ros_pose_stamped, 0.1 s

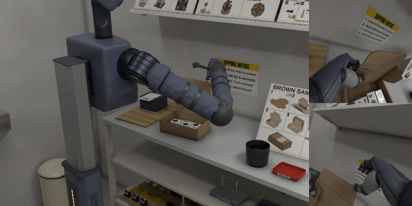R 586 -64 293, 31 64 -70, 68 36 63, 44, tips 15 18 125, 21 76 126, 4 76 125, -12 76 122, -28 79 109. L 536 79 146, 10 -86 -49, -96 -21 17, 2, tips 16 -37 123, 23 -53 125, 4 -55 123, -12 -55 120, -27 -54 109. Base. Camera -806 -1396 878, 58 73 -36, 77 -63 -4
right_pose: {position: {x: 0.5861, y: -0.0638, z: 0.2933}, orientation: {x: -0.412, y: -0.826, z: -0.385, w: 0.005}}
right_gripper: {position: 0.0436}
right_thumb: {thumb_x: 0.0153, thumb_y: 0.0175, thumb_z: 0.1245}
right_index: {index_x: 0.0214, index_y: 0.0763, index_z: 0.1257}
right_middle: {middle_x: 0.0044, middle_y: 0.0759, middle_z: 0.1248}
right_ring: {ring_x: -0.0125, ring_y: 0.0764, ring_z: 0.1215}
right_little: {little_x: -0.0277, little_y: 0.0786, little_z: 0.1092}
left_pose: {position: {x: 0.5364, y: 0.0787, z: 0.1460}, orientation: {x: 0.700, y: -0.506, z: 0.341, w: 0.370}}
left_gripper: {position: 0.0019}
left_thumb: {thumb_x: 0.0159, thumb_y: -0.0371, thumb_z: 0.1226}
left_index: {index_x: 0.0233, index_y: -0.0533, index_z: 0.1245}
left_middle: {middle_x: 0.0045, middle_y: -0.0546, middle_z: 0.1230}
left_ring: {ring_x: -0.0120, ring_y: -0.0553, ring_z: 0.1203}
left_little: {little_x: -0.0270, little_y: -0.0542, little_z: 0.1095}
base: {forward: 0.0000, left: 0.0000, turn_left: 0.000}

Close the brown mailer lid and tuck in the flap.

right_pose: {position: {x: 0.5958, y: -0.0095, z: 0.3096}, orientation: {x: -0.343, y: -0.854, z: -0.385, w: -0.070}}
right_gripper: {position: 0.0441}
right_thumb: {thumb_x: 0.0151, thumb_y: 0.0170, thumb_z: 0.1247}
right_index: {index_x: 0.0214, index_y: 0.0762, index_z: 0.1258}
right_middle: {middle_x: 0.0045, middle_y: 0.0759, middle_z: 0.1248}
right_ring: {ring_x: -0.0124, ring_y: 0.0758, ring_z: 0.1218}
right_little: {little_x: -0.0281, little_y: 0.0787, little_z: 0.1092}
left_pose: {position: {x: 0.5362, y: 0.0790, z: 0.1464}, orientation: {x: 0.700, y: -0.506, z: 0.342, w: 0.371}}
left_gripper: {position: 0.0000}
left_thumb: {thumb_x: 0.0164, thumb_y: -0.0597, thumb_z: 0.1130}
left_index: {index_x: 0.0199, index_y: -0.0371, index_z: 0.1165}
left_middle: {middle_x: 0.0047, middle_y: -0.0488, middle_z: 0.1197}
left_ring: {ring_x: -0.0115, ring_y: -0.0541, ring_z: 0.1200}
left_little: {little_x: -0.0260, little_y: -0.0522, little_z: 0.1085}
